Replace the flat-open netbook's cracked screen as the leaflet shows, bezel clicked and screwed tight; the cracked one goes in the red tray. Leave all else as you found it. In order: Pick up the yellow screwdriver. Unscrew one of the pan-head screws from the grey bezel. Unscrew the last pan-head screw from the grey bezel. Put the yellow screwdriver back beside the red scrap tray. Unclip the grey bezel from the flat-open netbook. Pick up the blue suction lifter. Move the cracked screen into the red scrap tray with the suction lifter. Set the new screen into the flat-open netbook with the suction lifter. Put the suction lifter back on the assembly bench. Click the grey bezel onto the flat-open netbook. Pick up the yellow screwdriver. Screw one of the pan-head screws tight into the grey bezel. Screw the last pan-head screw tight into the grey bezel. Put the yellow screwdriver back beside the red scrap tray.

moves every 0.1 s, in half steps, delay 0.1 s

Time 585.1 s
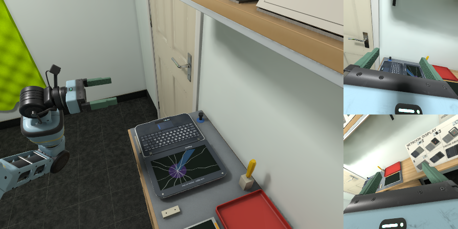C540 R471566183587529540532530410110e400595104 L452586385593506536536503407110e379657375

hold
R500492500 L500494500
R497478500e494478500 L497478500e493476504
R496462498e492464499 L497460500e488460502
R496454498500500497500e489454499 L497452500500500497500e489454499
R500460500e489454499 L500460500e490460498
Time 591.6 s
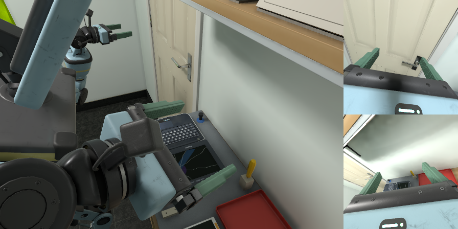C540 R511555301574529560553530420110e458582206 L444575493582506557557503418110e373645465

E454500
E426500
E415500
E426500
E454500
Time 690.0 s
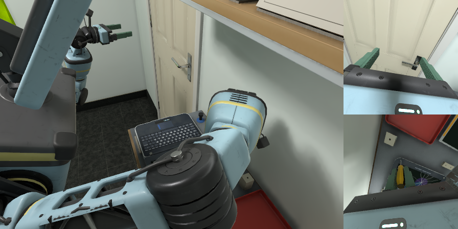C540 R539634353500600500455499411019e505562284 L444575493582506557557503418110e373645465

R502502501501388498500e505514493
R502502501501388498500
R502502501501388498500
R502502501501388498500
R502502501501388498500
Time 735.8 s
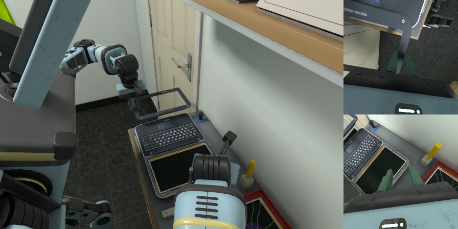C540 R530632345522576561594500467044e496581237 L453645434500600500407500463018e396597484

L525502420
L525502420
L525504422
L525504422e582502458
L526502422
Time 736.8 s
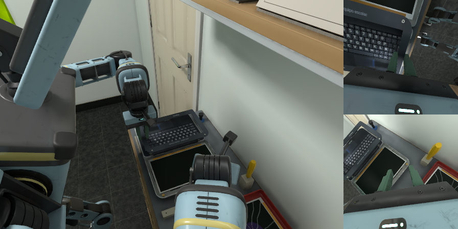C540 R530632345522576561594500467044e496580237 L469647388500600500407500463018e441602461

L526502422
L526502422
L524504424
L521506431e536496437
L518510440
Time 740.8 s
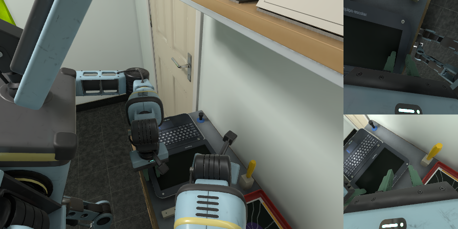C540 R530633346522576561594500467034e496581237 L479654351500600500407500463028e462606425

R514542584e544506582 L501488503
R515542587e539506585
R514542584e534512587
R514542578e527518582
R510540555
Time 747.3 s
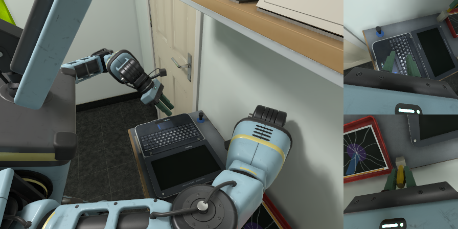C540 R556642345501600500465500594020e510584281 L496630410563577489483500401031e417606476

hold
hold
R500486500
R500472500
R500454500
R498446499
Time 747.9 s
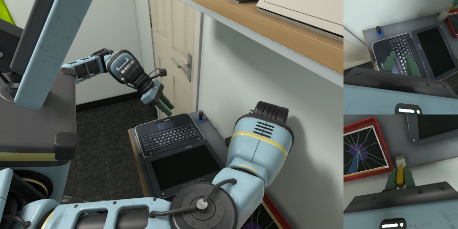C540 R556639345501600500465500594019e510582281 L496630410563577489483500401031e417606476

R498444499
R496452500500502500500
R477464511499510502500
R456478522499518502500
R440502529499522502500e497488490
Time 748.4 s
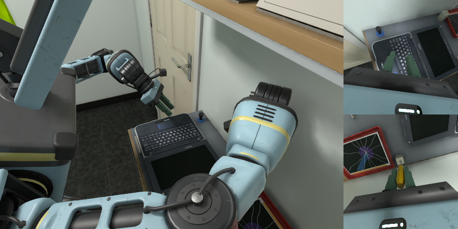C540 R554626346500600500469500595019e509576282 L496630410563577489483500401031e417606476

R434522529501522503500e499494491
R442530524499522502500
R460524517500522500500 L500500500
R479516509
R494504504502504501500
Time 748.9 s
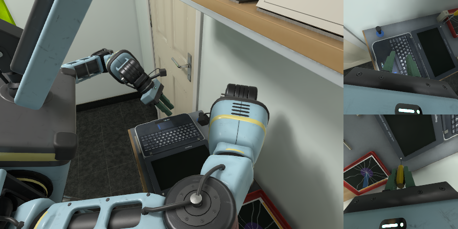C540 R539631352501600500489501599019e509575280 L496630410563577489483500401031e417606476

R500500500
hold
hold
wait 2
R500504500499522502500
R499510497499544502500
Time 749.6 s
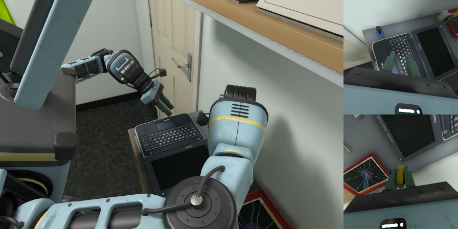C540 R538631353500600500491500600019e509575280 L496630410563577489483500401031e417606476

R499510497500552500500
R500506500500550500500
R499502502500530500500
hold
R500500500
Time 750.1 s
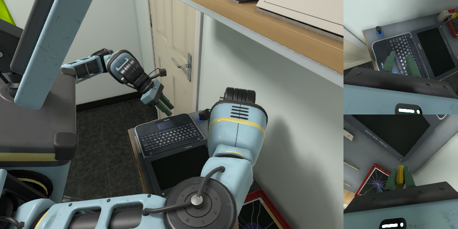C540 R538633353500600500529500596019e509576280 L496630410563577489483500401031e417606476

hold
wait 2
R500502500
R500506500
R500508500
hold
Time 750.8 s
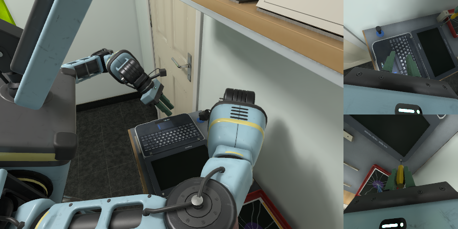C540 R538634353500600500530500595019e509576280 L496630410563577489483500401031e417606476

R500502500
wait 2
R502502501499546502500
R502502501499592502500
R502502501500608500500e497486501
R502502501500608500500
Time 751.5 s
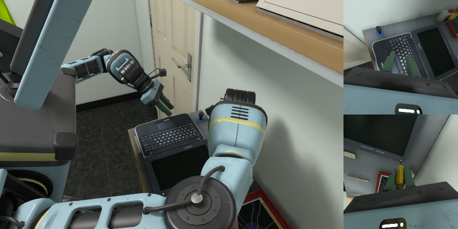C540 R538634353500600500569501573019e509576280 L496630410563577489483500401031e417606476

R502502501500606500500
R502502501500608500500
R503502499500608500500e497486503
R503502499500608500500
R503502499500606500500
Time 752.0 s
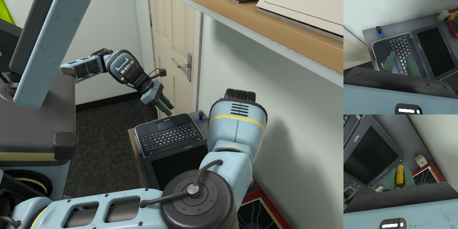C540 R538634353500600500598500479019e508573281 L496630410563577489483500401031e417606476

R503502499499608502500
R503502499499608502500e496484505
R503502499500608500500
R503502499498606499500
R503502499497608501500
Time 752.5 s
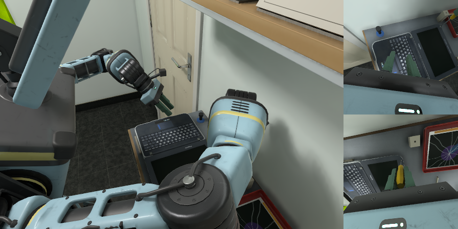C540 R538634353499600501543501409019e508569281 L496630410563577489483500401031e417606476

R503502499499610502500
R501502498500608500500e494480504
R501502498498608499500
R501502498497608501500
R501502498499606502500
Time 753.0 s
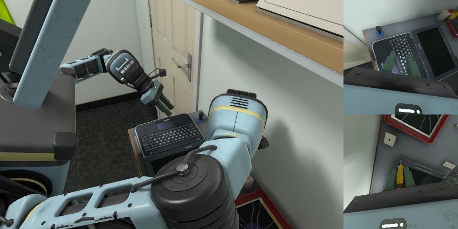C540 R538634352500600500436500423019e506565282 L496630410563577489483500401031e417606476

R499502497499600502500
R498502499498562499500
R500502500498522499500
hold
hold
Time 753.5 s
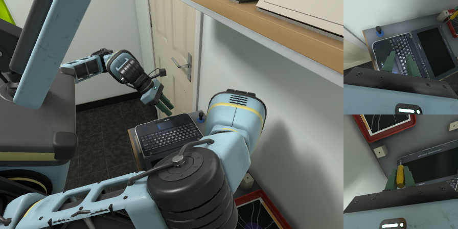C540 R538634352500600500404500472019e505562283 L496630410563577489483500401031e417606476

R500494500500494500500
R500488500500482500500
R500488500498444499500e499498502
R501494503499408497500e502506501
R501498503501390498500
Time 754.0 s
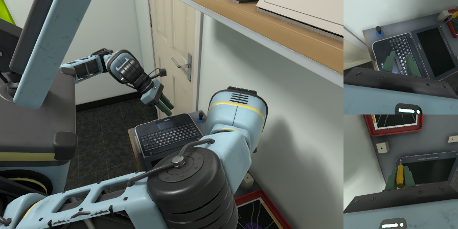C540 R538633352500600500412500453019e505562283 L496630410563577489483500401031e417606476

R502500501501388498500
R502500501501386498500
R499502502499388497500
R499500502499388497500e504510501
R499500502501386498500
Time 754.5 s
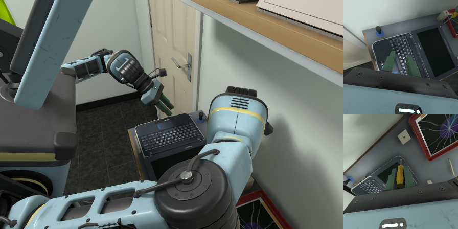C540 R539633353500600500498500400019e507567282 L496630410563577489483500401031e417606476

R500498500501386498500
R498500499501388498500
R499500502500388500500
R500500500498386499500e501508498
R498502499499388497500
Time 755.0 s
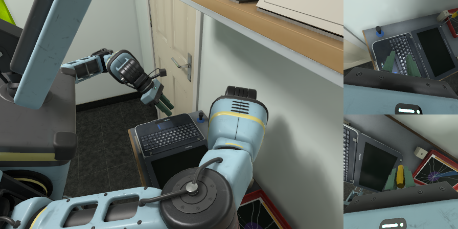C540 R538633353500600500592500461019e508571281 L496630410563577489483500401031e417606476

R498500499501386498500
R498500499501386498500
R500500500501386498500e503508497
R498502499498386499500
R498500499498386499500
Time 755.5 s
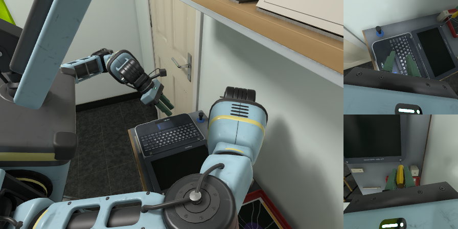C540 R538633353500600500584500554019e509574280 L496630410563577489483500401031e417606476

R500502500501388498500
R501504498501386498500e501506496
R501504498499386497500
R501502498498396499500
R500500500500436500500
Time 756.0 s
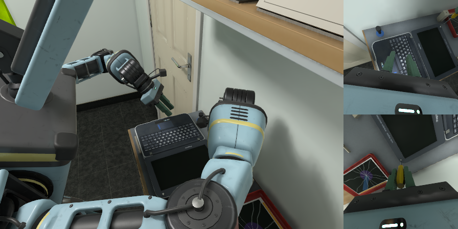C540 R538633353500600500481500598019e509577280 L496630410563577489483500401031e417607476

R500500500500478500500
hold
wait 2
R498502499
R498506499
R500508500
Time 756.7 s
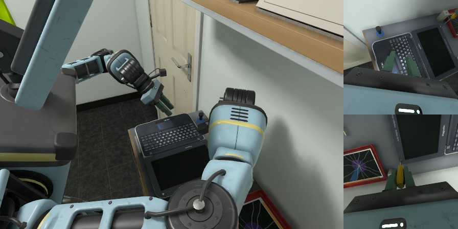C540 R538633353500600500463500593019e509578280 L496630410563577489483500401031e417606476

hold
hold
hold
hold
hold
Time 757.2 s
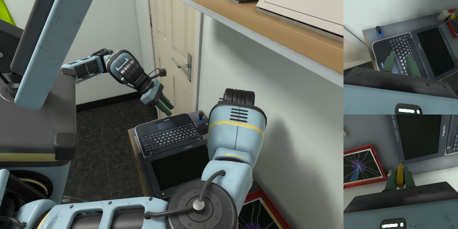C540 R538634353500600500463500593019e509578280 L496630410563577489483500401031e417607476

hold
hold
hold
R502502501
R502498501
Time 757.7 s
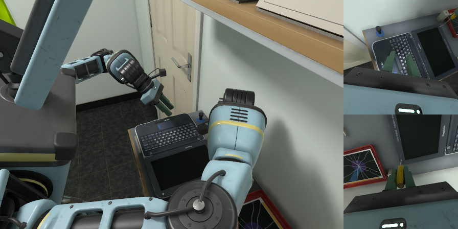C540 R538634353500600500463500593019e510578280 L496630410563577489483500401031e417607476

hold
hold
R499498502
hold
R500500500
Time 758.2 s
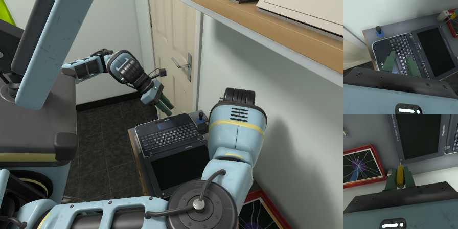C540 R538634353500600500463500593019e509578280 L496630410563577489483500401031e417606476

R500504500
R500508500
hold
R500502500
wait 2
R500502500502548501500
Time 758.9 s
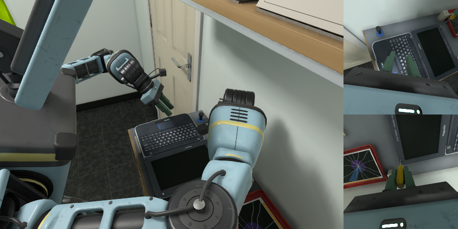C540 R538634353500600500463500593019e510578280 L496630410563577489483500401031e417606476

R500502500502596501500e499488502
R499502502501612503500
R501502503499614502500
R501502503499614502500
R501502503502614501500
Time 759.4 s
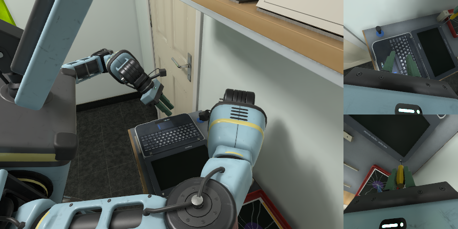C540 R538634353500600500531500595019e509576280 L496630410563577489483500401031e417607476

R501502503502614501500e498486499
R501502503502614501500
R501502503502614501500
R502502501502614501500
R502502501501614503500
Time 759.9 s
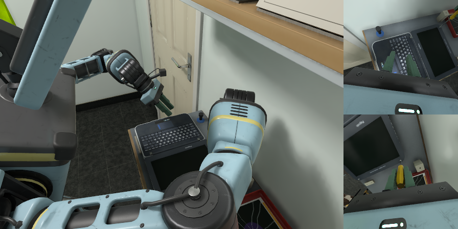C540 R538634353500600500600500506019e509574281 L496630410563577489483500401031e417606476

R502502501501614503500e497486503
R502502501500614500500
R502502501500614500500
R502502501502616501500
R502502501502614501500
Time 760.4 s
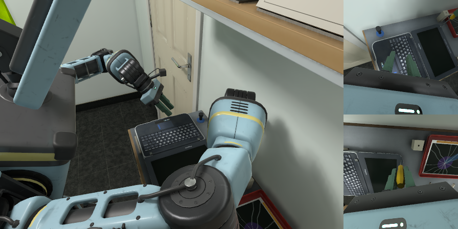C540 R538634353500600499552500414019e508570282 L496630410563577489483500401031e417606476

R502502501500612500500e495482507
R502502501499614502500
R500502500502616501500
R500502500502614501500
R500502500501614503500e493480506
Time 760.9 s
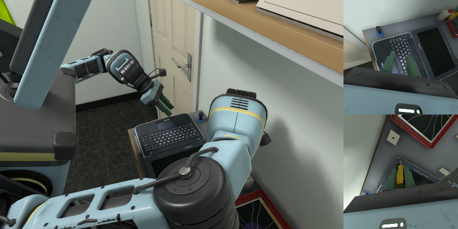C540 R538634353500600500448500415019e507566282 L496630410563577489483500401031e417606476

R500500500499606502500
R499494502500562500500
R500488500500506500500
R502488501500450500500
R502496501501408498500
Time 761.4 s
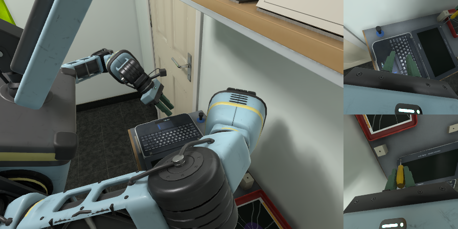C540 R538633353500600500406500466019e505563283 L496630410563577489483500401031e417606476

R502500501501390498500
R500498500499388497500
R500500500499386497500e504512500
R500500500501388498500
R501500503501388498500
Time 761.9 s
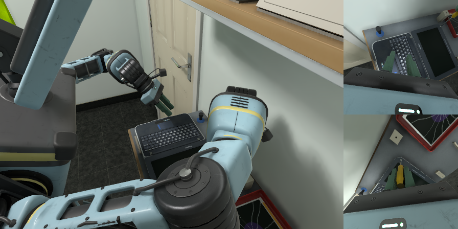C540 R539633353500600499467500406019e507567282 L496630410563577489483500401031e417606476

R502500501501386498500
R500500500501386498500e503510497
R497500501501386498500
R497500501499386497500
R500502500499388497500
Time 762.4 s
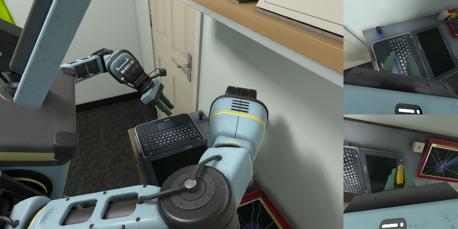C540 R539633353500600500568500426019e508571281 L496630410563577489483500401031e417606476

R500500500500388500500
R500500500500388500500e504508501
R498500499501388498500
R497500501499386497500
R498502499499388497500
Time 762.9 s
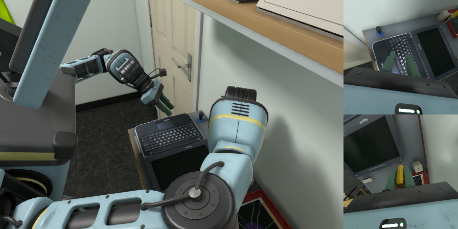C540 R538633353500600500594500535019e509574280 L496630410563577489483500401031e417606476

R498502499500386500500e501504498
R501502498500386500500
R500500500501386498500
R500502500501388498500
R501504498499396497500
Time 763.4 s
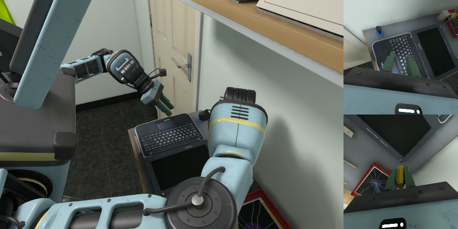C540 R538633353500600500513500599019e509577280 L496630410563577489483500401031e417606476

R501504498498436499500
R500500500500476500500
hold
hold
hold
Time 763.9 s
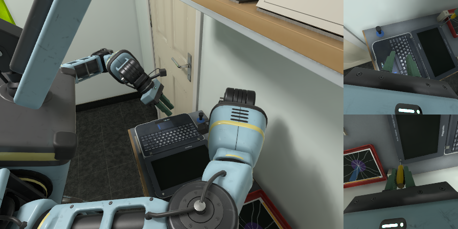C540 R538634353500600500463500593019e510579280 L496630410563577489483500401031e417606476

R501502498
R501506498
R500508500
hold
hold
R500502500500548500500e499492502
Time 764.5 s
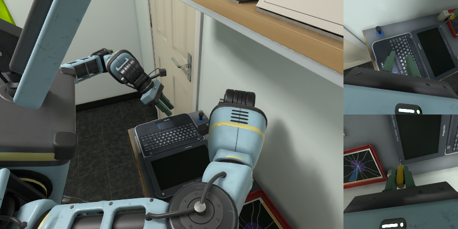C540 R538634353500600500463500593019e510579280 L496630410563577489483500401031e417606476

R499502502500596500500
R499502502499612502500
R501502503499614502500
R501502503501616503500e497486501
R502502501502614501500
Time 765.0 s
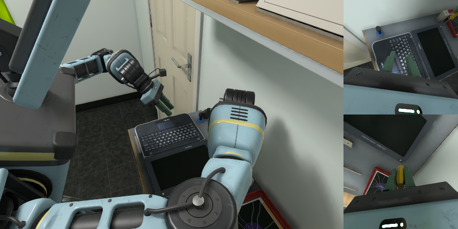C540 R538634353500600499550501586019e509577281 L496630410563577489483500401031e417606476

R501502503500614500500
R501502503500614500500
R502502501502616501500
R502502501502614501500
R502502501502614501500e499488502
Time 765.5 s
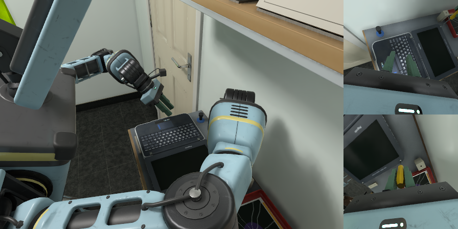C540 R538634353500600500600500495019e509574281 L496630410563577489483500401031e417606476

R502502501500614500500
R502502501502616501500
R503502499502614501500e496484500
R503502499502612501500
R502502501500614500500
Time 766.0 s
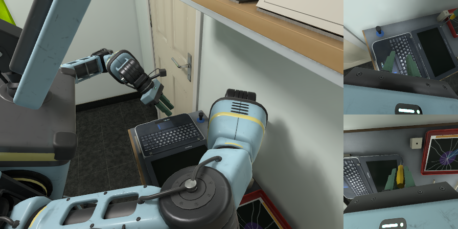C540 R538635353500600500542500409019e508571281 L496631410563577489483500401031e417606476

R502502501499614502500
R502502501499616502500
R500502500500614500500
R500502500500612500500e494480504
R500502500500616500500
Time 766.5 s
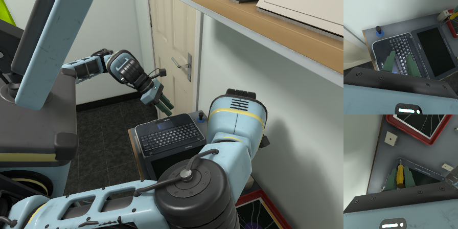C540 R538635353500600500439500421019e507568282 L496630410563577489483500401031e417607476

R500500500500606500500
R500494500502562501500
R500488500502508501500
R502486501500448500500
R502494501499406497500
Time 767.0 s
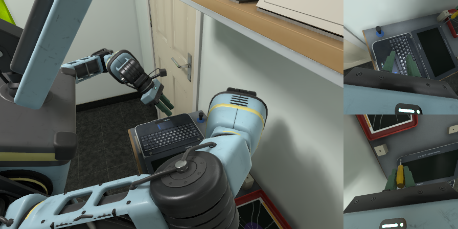C540 R538633353500600500408500461019e506564283 L496630410563577489483500401031e417606476

R502500501499390497500e503512497
R500502500501388498500
R500498500501388498500
R500498500501388498500
R502502501499388497500
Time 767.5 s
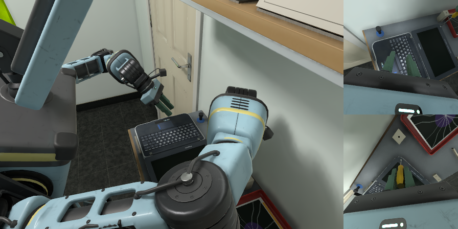C540 R539633353500600500488500401019e507568281 L496630410563577489483500401031e417606476

R502502501499388497500e503510499
R499500502500388500500
R499498502500386500500
R500502500501386498500
R500500500501386498500e501508496
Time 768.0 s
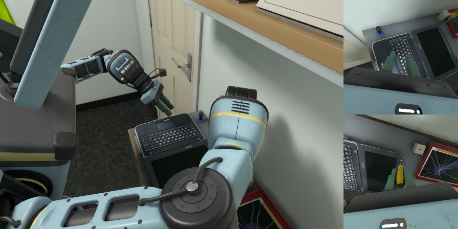C540 R539633353500600500581500442019e508572281 L496630410563577489483500401031e417606476

R498500499499386497500
R497500501499388497500
R497502501500388500500
R500500500500386500500e501506498
R498500499501386498500
